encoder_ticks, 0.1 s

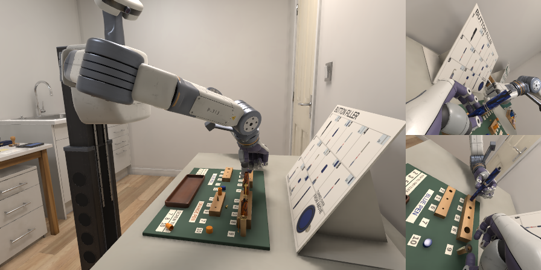R joints 82 45 -103 92 108 -40 -40, 548 -131 859, 0 0 -100, 26 97 0, 15, tips 17 25 107, 17 68 108, 6 43 75, -10 40 66, -21 39 59. L joints 68 35 -114 71 36 50 124, 546 36 887, -39 -92 0, -92 39 0, 9, tips 15 -35 125, 23 -58 125, 5 -59 124, -10 -43 56, -22 -41 51. Torso joints 694. Base. Camera 570 -825 1121, -22 96 -18, 97 22 -3
2986,2559,874,3097,3278,1589,1589,15,17,25,107,17,68,108,6,43,75,-10,40,66,-21,39,59,2821,2451,755,2861,2458,2617,3454,9,15,-35,125,23,-58,125,5,-59,124,-10,-43,56,-22,-41,51,694,0,0,2048

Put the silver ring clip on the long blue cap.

2974,2557,873,3093,3272,1598,1587,15,17,26,107,17,68,108,6,43,75,-10,40,67,-21,39,59,2821,2452,755,2861,2458,2617,3454,0,18,-57,117,21,-45,120,5,-49,119,-11,-42,56,-21,-41,52,694,0,0,2048
